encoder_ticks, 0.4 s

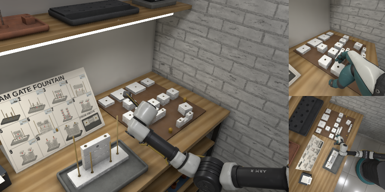R joints 55 13 67 -34 -91 100, 647 -466 899, 47 -16 -87, -27 -96 3, 66, tips 15 6 124, 23 88 125, 7 88 125, -10 40 66, -21 39 59. Torso joints 236. Base. Camera 401 302 1575, 22 -80 -56, -95 -31 6
2671,2191,2809,1663,1014,3183,66,15,6,124,23,88,125,7,88,125,-10,40,66,-21,39,59,236,0,0,2048

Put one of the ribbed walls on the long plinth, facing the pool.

2624,2220,2804,1648,1021,3345,67,15,6,124,23,88,125,6,88,125,-10,40,66,-21,40,59,236,0,0,2048
